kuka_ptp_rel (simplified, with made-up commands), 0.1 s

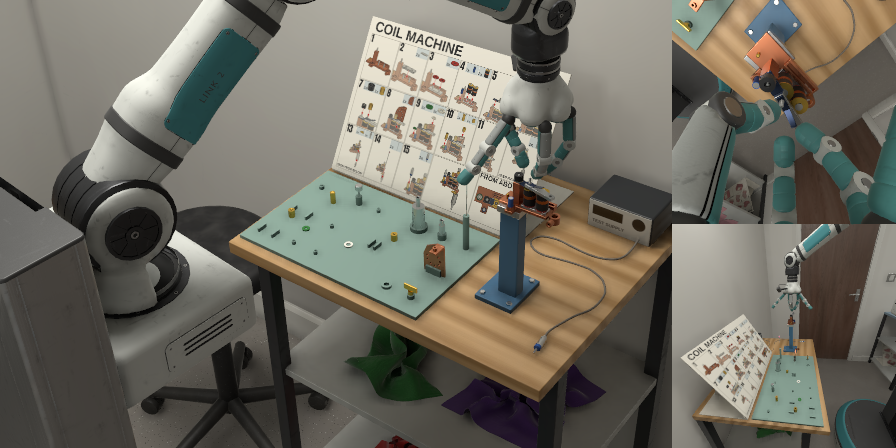R joints 14 40 81 0 59 78, 667 -149 267, 0 0 -100, -3 -100 1, 19, tips 0 -18 147, 113 -37 129, 11 14 147, -10 14 146, -112 -36 130. Torso joints 789. Base. Camera -444 -944 1162, 54 60 -59, 71 -70 -6

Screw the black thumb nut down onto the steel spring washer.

PTP_REL {A1 -0.39, A2 -0.27, A3 0.38, A4 -0.07, A5 -0.30, A6 -7.70}
GRIP(19.4)
